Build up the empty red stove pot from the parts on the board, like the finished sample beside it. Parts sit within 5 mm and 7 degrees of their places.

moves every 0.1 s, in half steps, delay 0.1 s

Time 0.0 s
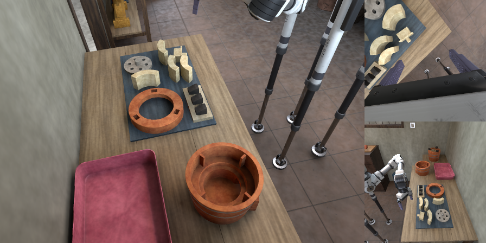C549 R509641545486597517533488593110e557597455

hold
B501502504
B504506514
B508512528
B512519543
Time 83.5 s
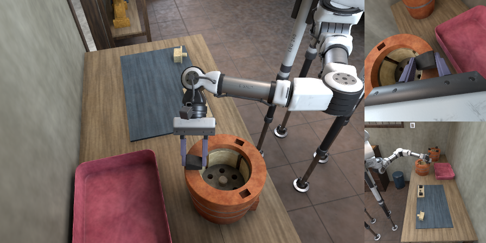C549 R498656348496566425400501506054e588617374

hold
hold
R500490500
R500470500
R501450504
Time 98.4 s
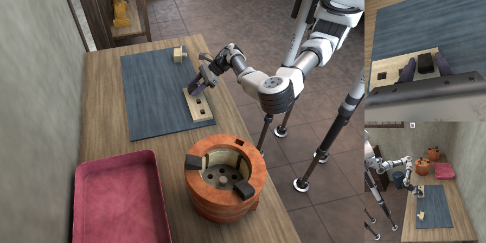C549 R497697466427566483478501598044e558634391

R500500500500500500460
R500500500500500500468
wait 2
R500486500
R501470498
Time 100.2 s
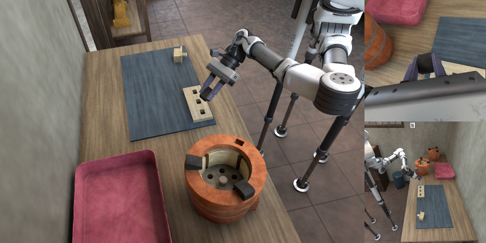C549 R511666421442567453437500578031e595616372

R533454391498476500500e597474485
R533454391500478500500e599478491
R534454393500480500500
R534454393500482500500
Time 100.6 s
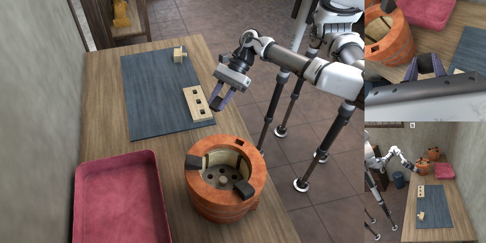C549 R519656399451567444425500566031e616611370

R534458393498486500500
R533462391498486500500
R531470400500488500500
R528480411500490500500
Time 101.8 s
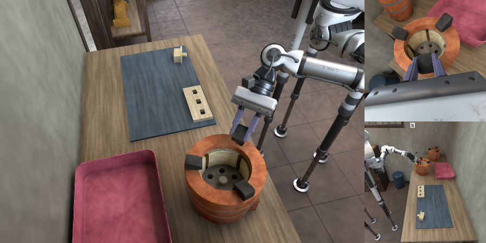C549 R529648365459567437416500554031e639613372

R500530500
R500530500
R500526500
R500520500
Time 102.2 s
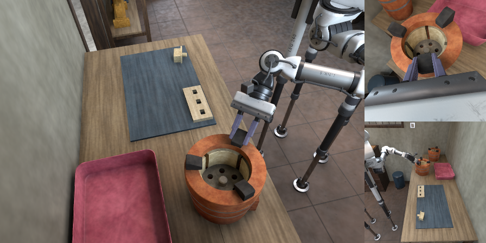C549 R529654365459566437416500554031e639617372

R500510500
R502504500
hold
hold
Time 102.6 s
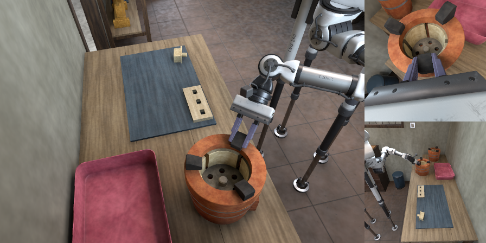C549 R530656365459566437416500554031e639617372

R500502500500500498515
hold
hold
hold
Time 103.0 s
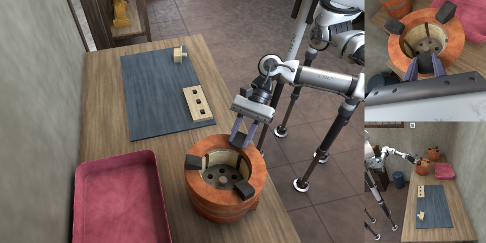C549 R530657365460566437416501554043e638617372

R500496500
R500480500e502486501
R500462502e503476503
R497450513500502500500e497468505
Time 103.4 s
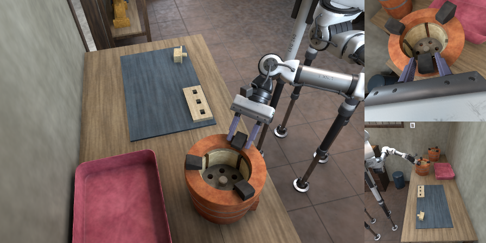C549 R530654365460566437416501554046e639614372

R493454531500502500540
R486470561500504500540
R480490589500506502540
R474506607500508502540
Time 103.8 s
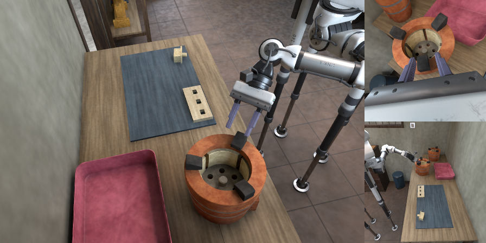C549 R528646373458566438417501556046e633610372

R474516613500508500540
R474522615500510500538
R474524615500510500500
R474526615502512500500
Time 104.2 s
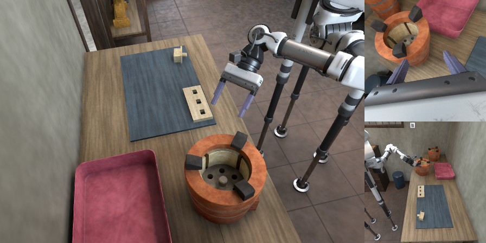C549 R522650397454566440421500562093e613608371

R472528616502514500500
R472528616500514500500e384472530
R474526615500514500500e383456545
R474526615500516500500e385466552
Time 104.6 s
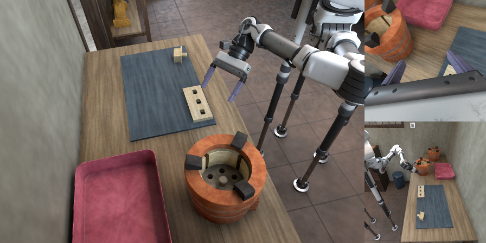C549 R517655420449566445427500568100e589603377

R474526615500518500500e386496554
R474528615500518500500e385512561
R475526617502518500500e392516565
R475526617502520500500
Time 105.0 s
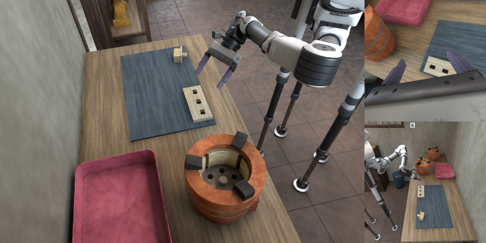C549 R511661444442565451436501577100e565603389

R474526615500522500500
R474526615500522500500e421484589
R475526617500522500500e428478595
R475526617500524502500e436496592
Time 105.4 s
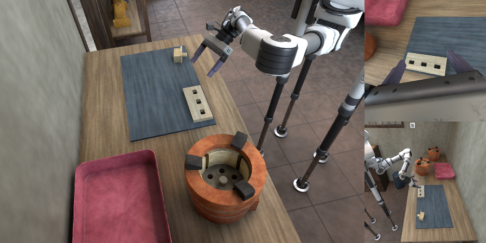C549 R506666467436565460448501585100e548602407

R475528617500526500500
R475526617502526500500
R475526617502526500500
R475526617500528502500
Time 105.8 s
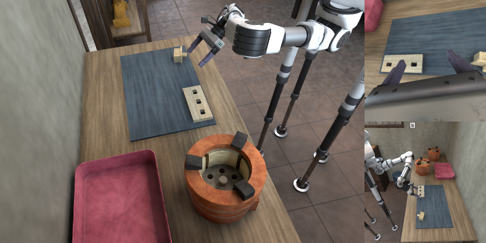C549 R500671492430565472464500593100e536607424

R475528617500528502500
R477530619500530502500
R476530615500530500500
R478532604500528500500e484518561
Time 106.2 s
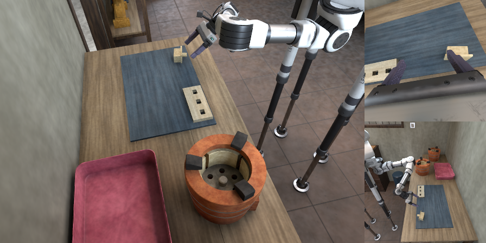C549 R495677516425565487483501599100e530612440

R481532591502526501500
R487532567502520501500
R493526541500512500500
R496516517500506500500
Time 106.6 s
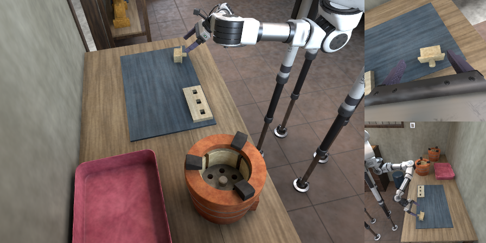C549 R491684533424564499499500600100e528616449

hold
hold
hold
R491518498
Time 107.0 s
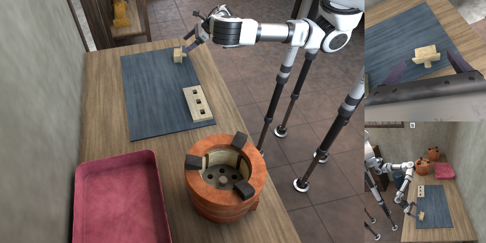C549 R491685534423564500500500600100e528617450

R483538498498502500500
R483556498
R487560499
R494554499e498526507
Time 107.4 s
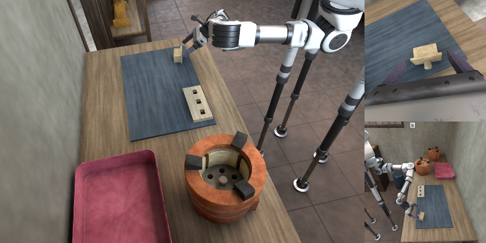C549 R488693534423564500501501600100e527623451

R494538499
R498520500
hold
R500500500
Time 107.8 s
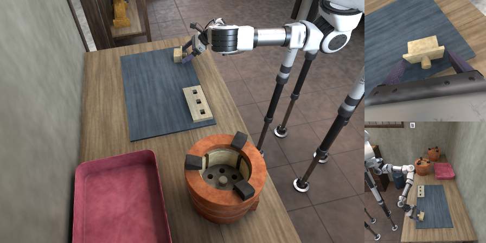C549 R487700534423564500501501600100e527625452

R500500500500500500460
R500500500500500500460
R500500500500500500460
R500500500500500500460
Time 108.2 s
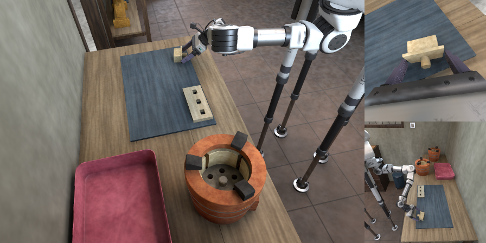C549 R487700534423564500501501600084e527625452

R500500500500500500490
R500500500500500500490
R500500500500500500490
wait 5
R500482498
R501462494
R506444474
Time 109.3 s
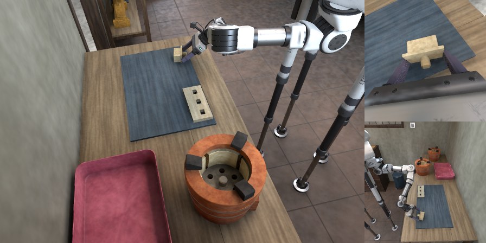C549 R487697533423564500501501600083e527623450

R514440447
R513442419500502500500e520446413
R513450400e529444400
R511456392e539450396
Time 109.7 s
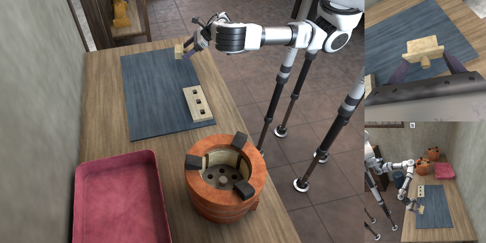C549 R490686518424565501502501600083e531613434

R508462389e548456394
R506466388e559456393
R503466386e569456395
R504468388e578458399
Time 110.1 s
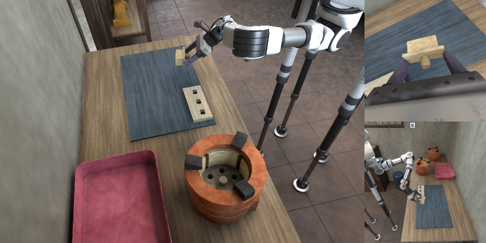C549 R492678496424565501502501600083e543604412

R505468386e589480392
R505468386e597500392
R505468386500500502500e608498400
R508470387e617510404
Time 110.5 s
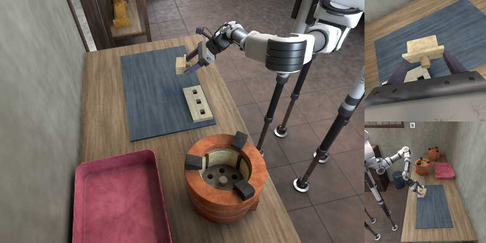C549 R494672472424565502502500600083e564601391

R510468387e624504419
R512468386500500500500e629508430
R512468386e632506441
R516468387e632496458
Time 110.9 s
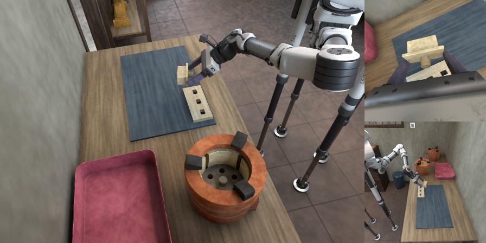C549 R496666449424565502503500600083e590603376

R520468386
R522466388e627494482
R527466389e622492493
R531468390500502500500e619498500
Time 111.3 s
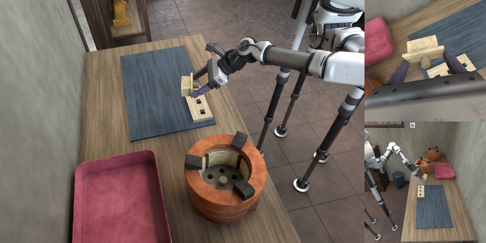C549 R501659426424565502503500600083e616601373

R536468393e613498508
R538468394e606508512
R543466395e598516515
R549468398e593514521
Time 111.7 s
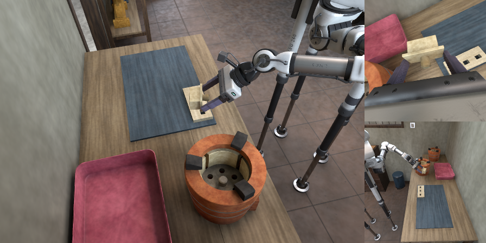C549 R509652404424565503504500600083e639601375

R554468401
R557468404
R561468405
R566468408
